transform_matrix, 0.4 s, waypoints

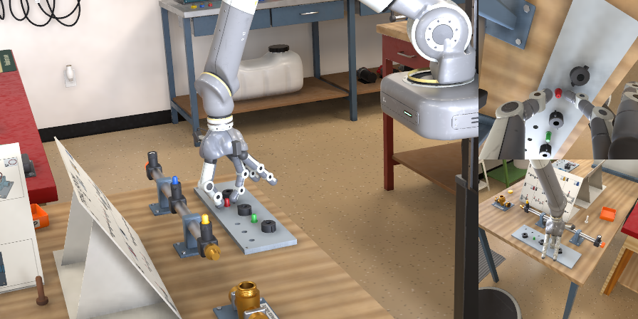R 492 -244 37, 0 0 -100, -89 -46 0, 20, tips 0 -23 176, 30 120 161, 0 21 178, -30 125 157. Base. Camera 786 1535 735, -17 -93 -32, -98 21 -7
matrix: 0.456 -0.890 -0.003 0.492 -0.890 -0.456 -0.001 -0.244 0.000 0.003 -1.000 0.037; gripper: 0.020; thumb: 0.000 -0.023 0.176; index: 0.030 0.120 0.161; middle: 0.000 0.021 0.178; ring: -0.030 0.125 0.157
base: 0.000 0.000 0.000

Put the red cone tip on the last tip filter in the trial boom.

matrix: 0.456 -0.890 -0.002 0.492 -0.890 -0.456 -0.002 -0.244 0.001 0.003 -1.000 0.037; gripper: 0.016; thumb: 0.000 -0.019 0.176; index: 0.030 0.125 0.157; middle: 0.000 0.016 0.178
